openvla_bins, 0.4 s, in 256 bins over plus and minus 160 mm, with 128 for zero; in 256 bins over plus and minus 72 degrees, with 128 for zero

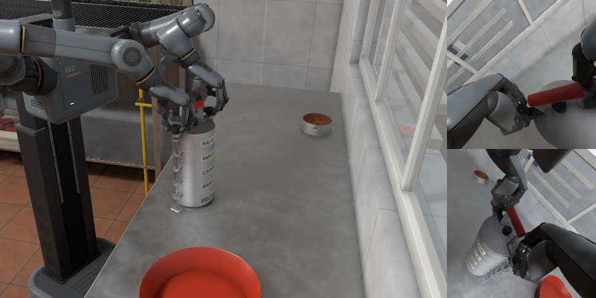R -126 -59 1148, -4 88 48, 99 -2 12, 19, tips 17 30 123, 25 65 124, 6 65 124, -13 40 63. L -42 -115 1256, -3 88 48, -98 -11 14, 19, tips 17 -29 123, 25 -64 124, 6 -65 124, -13 -40 64. Base. Camera 764, 3 -88 -47

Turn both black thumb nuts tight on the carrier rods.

129 128 128 126 179 156 11 128 129 128 128 127 128 128 127 128 128 128 126 127 128 128 126 190 162 11 127 132 130 128 126 129 128 126 129 128 128 125 128 128 128
